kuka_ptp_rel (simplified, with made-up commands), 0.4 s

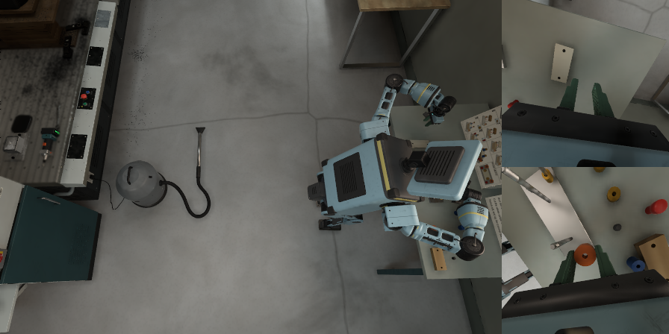R joints -43 147 72 107 102 -63 -4, 502 -87 86, 7 24 -97, 96 -28 0, 35. L joints 140 71 -94 114 -79 100 44, 442 369 169, 0 0 -100, 0 100 0, 27. Torso joints 362. Base. Camera -657 -489 1793, -1 35 -94, 100 -3 -2

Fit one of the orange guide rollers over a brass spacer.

R: PTP_REL {A1 -1.59, A2 0.38, A3 2.24, A4 -0.57, A5 -0.81, A6 -1.69, A7 -0.21}
R: GRIP(24.9)
L: PTP_REL {A1 0.17, A2 0.00, A3 0.13, A4 -0.11, A5 0.11, A6 0.18, A7 -0.07}
SET_torso({t1 -1.6})
